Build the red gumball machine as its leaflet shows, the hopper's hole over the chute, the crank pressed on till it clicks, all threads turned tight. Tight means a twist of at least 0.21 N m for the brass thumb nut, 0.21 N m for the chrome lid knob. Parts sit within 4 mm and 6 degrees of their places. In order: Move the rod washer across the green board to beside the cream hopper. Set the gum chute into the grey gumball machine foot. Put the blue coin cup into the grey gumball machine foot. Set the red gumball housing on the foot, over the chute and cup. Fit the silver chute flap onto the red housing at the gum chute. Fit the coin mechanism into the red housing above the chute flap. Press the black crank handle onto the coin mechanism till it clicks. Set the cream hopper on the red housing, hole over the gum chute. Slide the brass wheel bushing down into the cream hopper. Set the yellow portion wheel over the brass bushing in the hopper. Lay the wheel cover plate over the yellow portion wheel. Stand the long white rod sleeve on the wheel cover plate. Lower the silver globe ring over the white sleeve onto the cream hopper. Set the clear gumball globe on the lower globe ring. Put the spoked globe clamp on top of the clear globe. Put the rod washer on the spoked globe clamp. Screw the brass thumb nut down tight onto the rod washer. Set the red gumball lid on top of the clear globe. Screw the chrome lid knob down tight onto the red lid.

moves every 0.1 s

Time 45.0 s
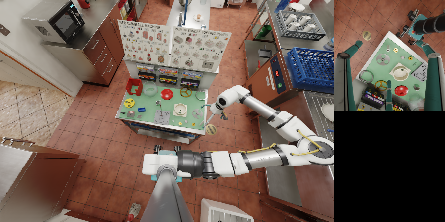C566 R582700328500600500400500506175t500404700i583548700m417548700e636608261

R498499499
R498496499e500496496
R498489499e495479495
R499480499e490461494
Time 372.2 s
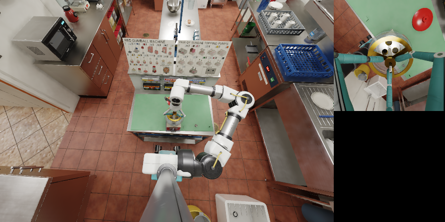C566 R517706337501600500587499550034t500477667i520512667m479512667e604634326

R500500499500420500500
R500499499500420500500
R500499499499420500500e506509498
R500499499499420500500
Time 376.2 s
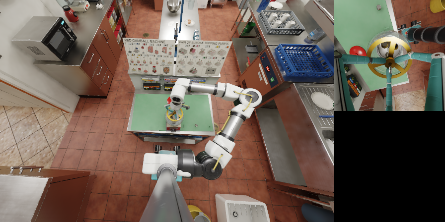C566 R518706338500600499417499444024t500483665i517511667m483509667e604623323

R501499498501569500500t500502499i496498498m504498498
R500499498500550500500t500499500i500499500m500499500
R500499498500517500500i501500500m499500500
R499499499500478500500t500498500i501501500m499500500
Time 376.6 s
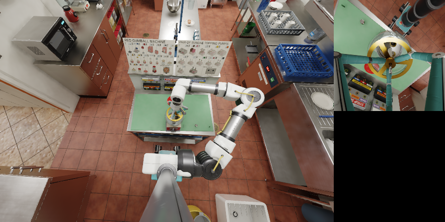C566 R518706338500600500401500489027t500483665i518512668m482509667e604619321

R498499499500446500500t500497500i501501500m499501500e503510502
R497499499500429500500t500497500i502501500m498501500
R497500499500422500500t500498500m499502499
R497500499500421500500t500498501m499501500e501515504
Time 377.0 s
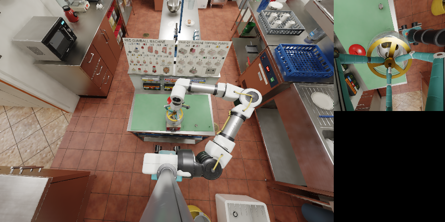C566 R517706338500600500435499424032t500479665i520513668m480511667e604623323

R497499499500420500500t500498501i501499499
R497499499500420500500t500498502i500499500m500501501
R497499498500420500500t500498501i500499500e501513503
R498499498500420500500
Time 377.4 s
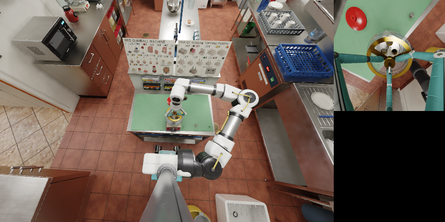C566 R517706338500600499519499402034t500477667i520512668m480512668e604628324

R498499498500420500500
R498499498500420500500e503511501
R498499498500419500500
R498499497500419500500
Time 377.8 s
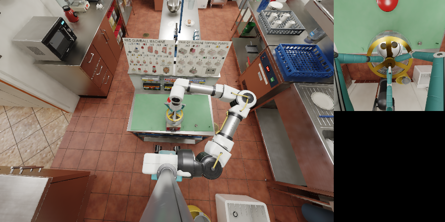C566 R517706337501600500589499454035t500476667i520512668m480512668e603631325

R499499497500420500500e503510500
R499499497500420500500
R500499498500420500500
R500499498500420500500
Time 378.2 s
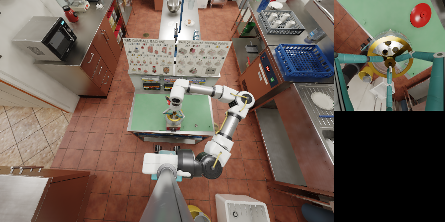C566 R517706337501600500595499530035t500476667i520512668m480512668e604634326

R500499499500420500500e504511499
R500499499500420500500
R500499499500420500500e504508498
R500500499499420500500
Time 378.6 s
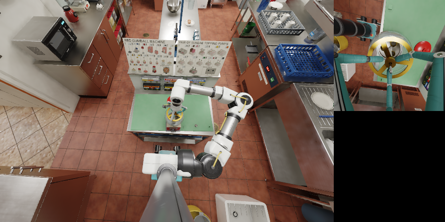C566 R517706337500600501526499597035t500476667i520512668m480512668e604638326

R500499499500420500500
R500499500500420500500e504508498
R500499500500420500500t500505500i496497500m504497500
R499499500500420500500
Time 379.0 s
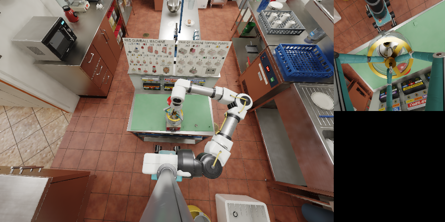C566 R518706337500600500441500581030t500479667i519511668m482510668e605640326

R499499500500433500500t500504500i496498500m504498500
R499499499500457500500t500500499i498498498m501500498
R499499498500479500500t500502498i495496496m504498497
Rt500504497i492494495m507497496
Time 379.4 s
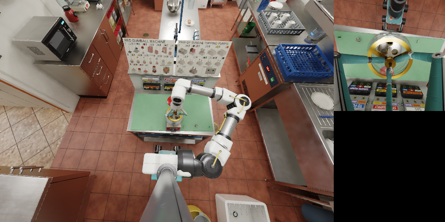C566 R518706337499600500410499544026t500482666i517511667m483509667e605642326

Rm507497496
Rt500505498i491494496m509496496
R500499498500504500500
R500499498500525499500e503496498
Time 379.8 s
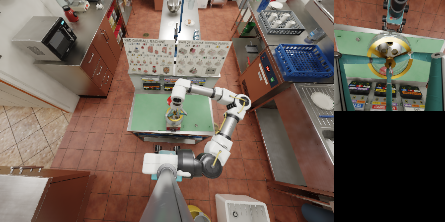C566 R518706337499600500410499545024t500484665i517510667m483509666e605642326

R499499497500549499500
R499499497500567499500
R498499497501576500500i490496495e503491497
R498499497501578500500t500503499
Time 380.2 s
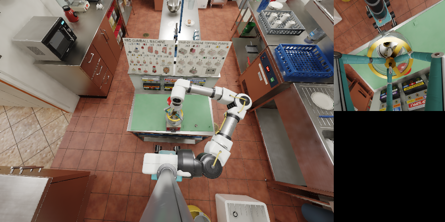C566 R518706337500600500461500592024t500484665i518510667m484510666e605641326

R498499497501579500500
R498499498500579500500
R498499498500579500500i490497496m507494497e500492498
R498499498500579500500
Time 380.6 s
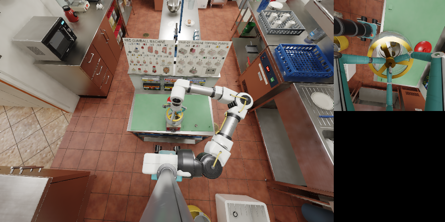C566 R517706337500600500546500589024t500483666i518510667m484509667e605638326

R497499499501579499500
R497499499501579500500i491497496m506496497e502490497
R498499499501579500500t500503499
R498499500501579500500i492498496m505496497
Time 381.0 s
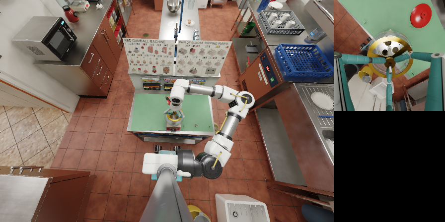C566 R517706337501600500598499520024t500483666i517510667m484509667e604634326

R498499500500579500500e501491497
R498499500500579500500
R499499500500579500500t500502499m505497497
R499499500500579500500e504490495
